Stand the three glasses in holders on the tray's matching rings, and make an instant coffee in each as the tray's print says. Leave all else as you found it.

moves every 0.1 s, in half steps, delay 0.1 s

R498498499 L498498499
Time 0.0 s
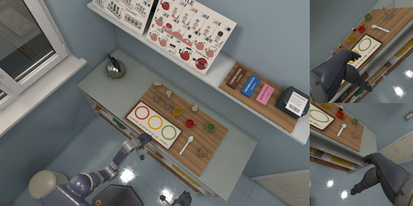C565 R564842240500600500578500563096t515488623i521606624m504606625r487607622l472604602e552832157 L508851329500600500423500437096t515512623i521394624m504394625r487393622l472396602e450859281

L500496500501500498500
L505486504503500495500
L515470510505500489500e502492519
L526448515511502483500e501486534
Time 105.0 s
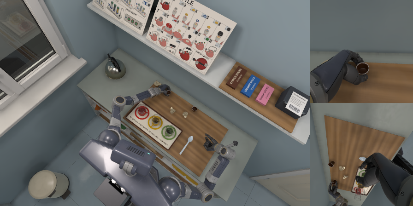C565 R618834339457534584515594469013t515527624i515567625m507543574r490540566l479539560e602833248 L559879450555583492474507404031t515478625i524432626m505433626r490458556l478459551e461811390

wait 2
Lt501480496i499509498m500509497r500499500
Lt500493499i500503499m500503499
Lt500501500i500499500m500499500r500501500
Lt500502500i500498500m500498500r500501500
Lt500503500i500497500m500497500
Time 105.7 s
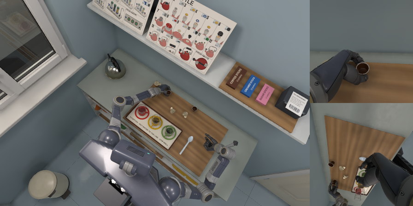C565 R618834339457534584515594469013t515527624i515567625m507543574r490540566l479539560e603833248 L559879450555583492474507404034t516480625i524431626m506431626r490458556l478459551e461811390

Lt500504500i500496500m500496500
Lt500510499i499488499m500487499r500500503l500500503
Li499487499m500486499r500501503l500501503
Li500490500r500501507l501502506
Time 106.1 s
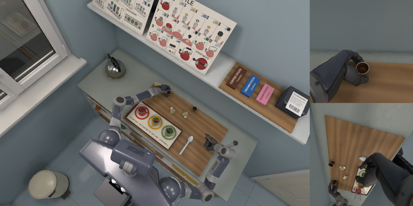C565 R618834339457534584515594469013t515527624i515567625m507543574r490540566l479539560e603833248 L559879450554583492474507404049t516487625i524422625m506423626r490458558l478459552e461811390

Lm501496500
Ll500500503
Lr500500502l500500502
L497496496t499500500r500500502l500500502
L495486497r500500502
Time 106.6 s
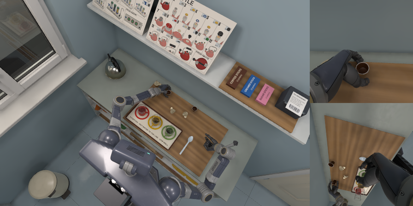C565 R618834339457534584515594469013t515527624i515567625m507543574r490540566l479539560e603833248 L559879450555583492474507404061t516491624i524415626m506416625r490459564l478460558e461811390

L487472500
L478452505
L466442510498498499500
L443454526499488493500e453478501
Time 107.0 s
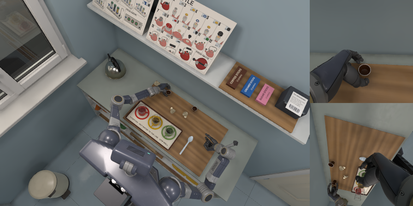C565 R618834339457534584515594469013t515527624i515567625m507543574r490540566l479539560e603833248 L557873451555583492474507404061t515491624i524415626m507416625r490459565l478461559e458808391

L422474542500478487500e445490498
L410490552497472483500e444508491
L409498556497470483500e451520487
L418504549499472484500e463522489
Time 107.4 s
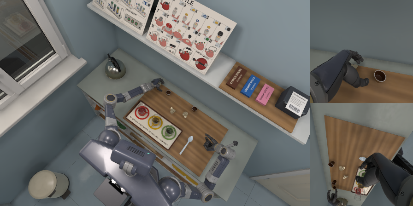C565 R618834339457534584515594469013t515527624i515567625m507543574r490540566l479539560e603833248 L541867460562578499489508401060t515491624i524415626m507416625r490459566l478461559e445806390

L432510540498476486500
L450510529498484490500
L469510518499490493500
L485506508501494498500
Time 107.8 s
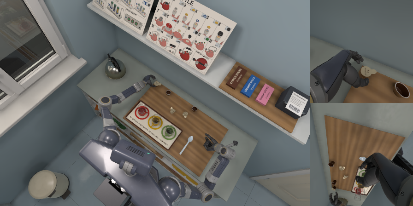C565 R618834339457534584515594469013t515527624i515567625m507543574r490540566l479539560e603833249 L526868470569572510507506400060t515491624i524415626m507416625r490459566l478461559e438810387

hold
hold
L499498497
hold
hold
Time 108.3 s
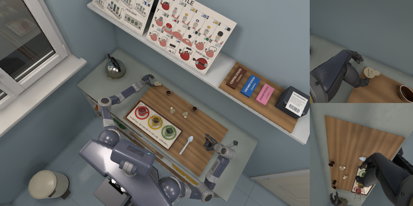C565 R618834339457534584515594469013t515527624i515567625m507543574r490540566l479539560e603833248 L524869472570571512510506401060t515491624i524415626m507416625r490459566l478461559e438812387

hold
hold
L500498496
L500496496
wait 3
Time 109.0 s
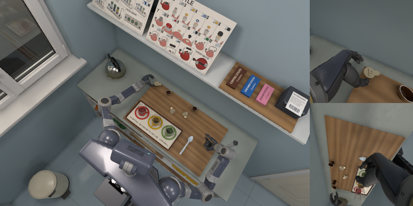C565 R618834339457534584515594469013t515527624i515567625m507543574r490540566l479539560e603833248 L524869472570571512510506401060t515491624i524415626m507416625r490459566l478461559e438812387

L513512495
L525526494499500497500
L529534494
L529534494
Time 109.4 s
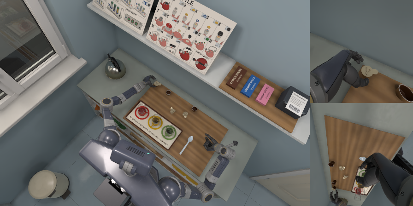C565 R618834339457534584515594469013t515527624i515567625m507543574r490540566l479539560e603833248 L528873471570570511510506401060t515491624i524415626m507416625r490459566l478461559e440814387

L525528494
L515520496
L505510498
hold
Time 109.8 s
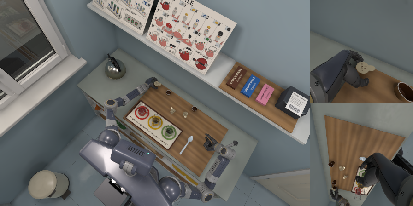C565 R618834339457534584515594469013t515527624i515567625m507543574r490540566l479539560e603833248 L533879471570570511510506401060t515491624i524415626m507416625r490459566l478461559e447819386

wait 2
Lt500491500i500508500m500508500
Lt500487500i500511500m500512500
Lt500488500i500512500m500512500
Lt500490500i500513500m500512500
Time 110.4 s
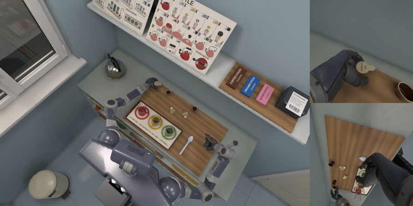C565 R618834339457534584515594469013t515527624i515567625m507543574r490540566l479539560e603833248 L533879471570570511510506401048t515485624i524422626m507422625r490459566l478461559e447819386

Lt500491500i500513500m500512500
Lt501498499i499503499m500502499
Lt501486497i498508497m499507497r500500498l501500498
Lt502476494i498512496m499511495r500500497
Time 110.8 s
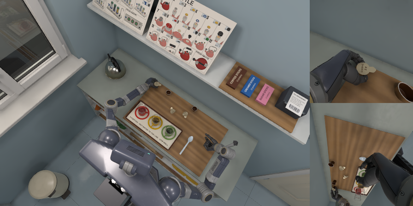C565 R618834339457534584515594469013t515527624i515567625m507543574r490540566l479539560e603833248 L533879471570570511510506401034t514481625i525431626m507432626r490459566l478461559e447819387

Lt502474494i498514497m499512496l501500497
Lr500500497
Lr500500497l501500498
Ll500500498
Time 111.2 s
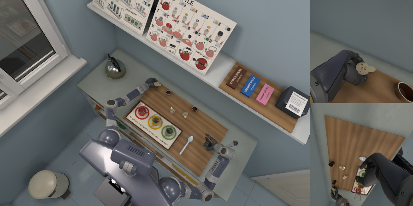C565 R618834339457534584515594469013t515527624i515567625m507543574r490540566l479539560e603833248 L533879471570570511510506401031t514479624i524432626m506432625r490460562l479461556e447819386

Lr500500497l500500498
R489500513502496501500 L502484492e496496500
R472504540505492503500 L503454486500498500500r500499497l500499498e480492499
R455508565508488506500 L509438467
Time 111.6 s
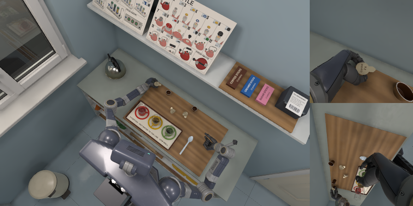C565 R616834341455533583515594471013t515527624i515567625m507543574r490540566l479539560e603833249 L533876470570570511510506401031t514479624i523432626m506432625r490460559l479460554e447819386

R445512582511484510500 L522438437500496500500
R438512592511482510500 L532442416500492500500r500499498l500499498e477532480
R435514597512482508500 L537446405500492500500e488530483
R435514597514482509500 L539452397500492500500e500528487
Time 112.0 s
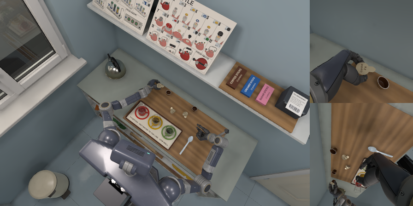C565 R603837361443523579512597480013t515527624i515567625m507543574r490540566l479539560e601834261 L538863456569570515515506401031t514479624i523432626m506432625r490458557l478459552e439823383

R435514597513480511500 L540458395500492500500r499498499e511522492
R434512599513480511500 L540458395500492500500e523516498
R433512601514482509500 L540460395500492500500e535512501
R438512595514484509500 L540462399500494500500e542506505
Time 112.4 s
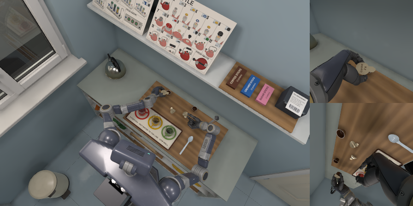C565 R588840383430511571506599491013t515527624i515567625m507543574r490540566l479539560e598833277 L547853434568570520522506403031t514479624i523432626m506432625r490457556l478459551e440828381

R446510583512486508500 L535468410499494502500e545502508
R456508568510488507500 L529474427499496502500e545500508
R467504550506490505500 L522480446500498500500e537498507
R478502532504494502500 L513486464500498500500
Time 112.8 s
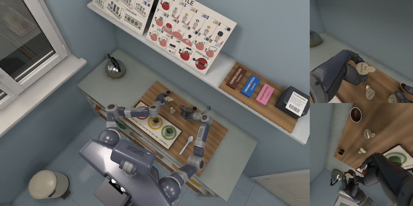C565 R577842400422501563501600499013t515527624i515567625m507543574r490540566l479539560e592828293 L554846416567570523527506404031t514479624i523432626m506432625r490457556l478459551e449829382

R490500511502498501500 L506494483
L501498494
R500498496
hold
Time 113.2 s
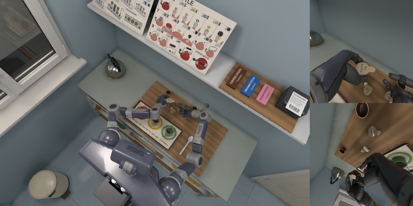C565 R575842403421500561500600500013t515527624i515567625m507543574r490540566l479539560e590826298 L555845413567570524527506404031t514479624i523432626m506432625r490457556l478459551e452829382

hold
hold
L501500498
hold
L499500497
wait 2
R483498507t500503500i500497500
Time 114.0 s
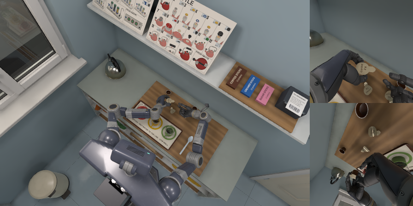C565 R575842403421500561500600500013t515527624i515567625m507543574r490540566l479539560e590826297 L555845413567570524527506404031t514479624i523432626m506432625r490457556l478459551e452829382

R469500518t500504499i500497499
R463502522t501513497i501488497m500500498r500500498l500500498
R463500522t500503499i500497499m499500500r500500499l500499500
R469500518t501511497i502489497m500500498r500500498l500500498
